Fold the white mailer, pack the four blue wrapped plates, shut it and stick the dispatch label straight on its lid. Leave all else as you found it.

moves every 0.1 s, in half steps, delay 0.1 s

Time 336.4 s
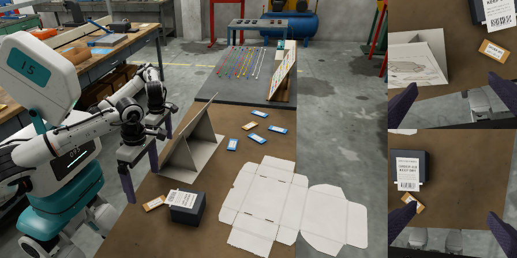C533 R456657408500600500462500407128e390603374 L459678488500600500463500407128e441623560

hold
R500496500 L500496500
R500484500e500484500 L500484500e500484500
R500470500e500468500 L500470500e500468500
R500458500e500460500 L500458500e500460500
R500450500e500458503 L500450500e499458498
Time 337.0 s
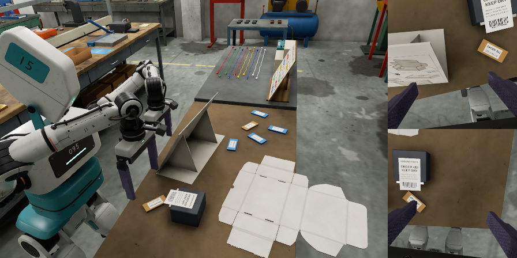C533 R456650408500600500463500407128e390597374 L459672488500600500463500407128e441618559

R500454500e500458503 L500454500e499458498
R500458500e500460500 L500458500e500460500
R500460500e500460500 L500460500e500460500
R500462500e500460500 L500462500e500460500
R500462500e500460500 L500462500e500460500
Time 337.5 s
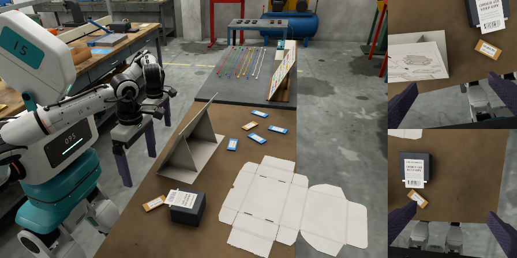C533 R456638408500600500463500407128e390586374 L459659488500600500463500407128e441606559

R500462500e500460500 L500462500e500460500
R500462500e502462499 L500462500e500462500
R500462500e502462499 L500462500e500462500
R500470500e500462497 L500470500e501464502
R500484500e499472496 L500484500e501474502
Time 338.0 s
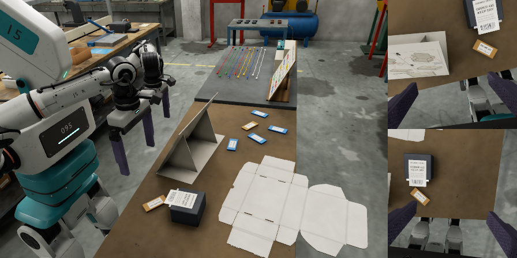C533 R456628408500600500463500407128e390575374 L459649488500600500463500407128e441595559

hold
hold
hold
hold
hold
B500500501
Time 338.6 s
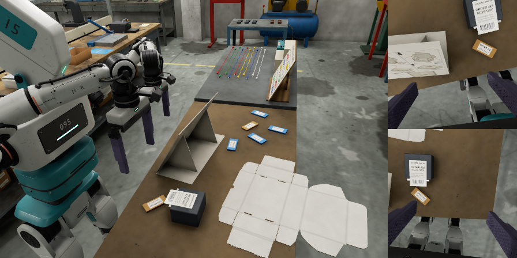C533 R456627408500600500462500407128e390574374 L459649488500600500463500407128e441594560

B500500506
B500500512
B500500519
B500500525
B500500531
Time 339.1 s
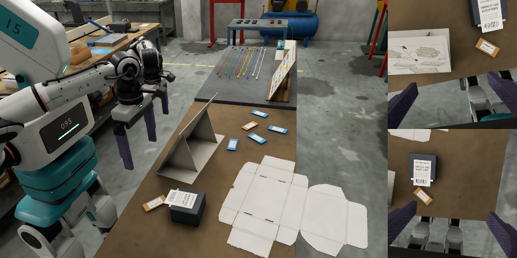C533 R459627414500600500468500405128e395574376 L458649494500600500468500405128e435594564

R501500502 L498500501 B500500537
B500500543
B500500548
B500500553
B500500558
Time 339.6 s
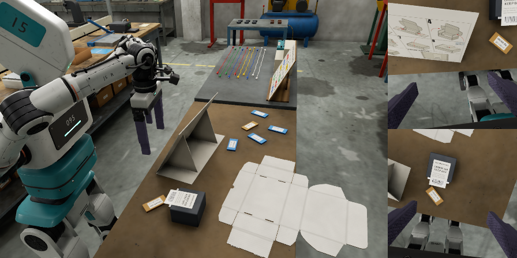C533 R466628433500600500485500401128e410574385 L451649511500600500485500401128e416594577

L500500503 B500500562
B500500566
R500498503 B500500570
B500500573
B500500576
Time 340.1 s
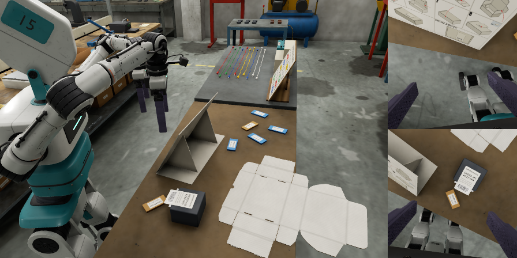C533 R470627464500600500511500401128e428574403 L435649536500600500511500401128e384594590

B500500578
B500500580
B500500581
B500500582
B500500583
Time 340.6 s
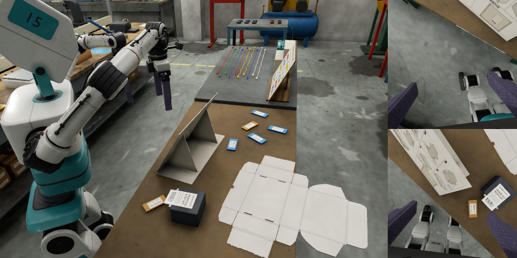C533 R464627501500600500541500409128e443574430 L408649558500600499541499409128e344594594

B500500583
B500500582
B500500580
B500500578
B500500577
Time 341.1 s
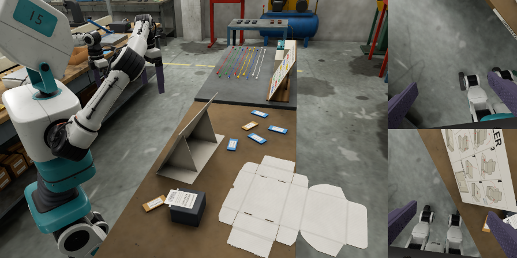C533 R447627534500600500567500426128e449574460 L376649571500600500568499426128e303594585

B500500575
B500500571
B500500568
R502500499 B500500564
B500500560
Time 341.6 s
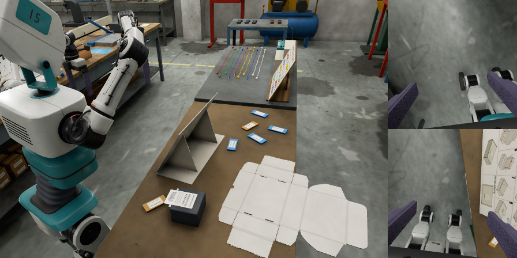C533 R424627557500600500585500447128e446574487 L346649573500600500585499448128e272594567

B500500555
B500500550
B500500545
B500500539
L503500500 B500500533
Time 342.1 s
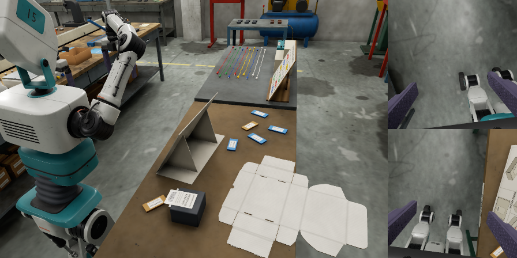C533 R405627569500600500593500464128e441574504 L325649570500600500593499464128e254594550

R502500499 B500500528
B500500522
B500500515
R503500500 B500500508
B501500503
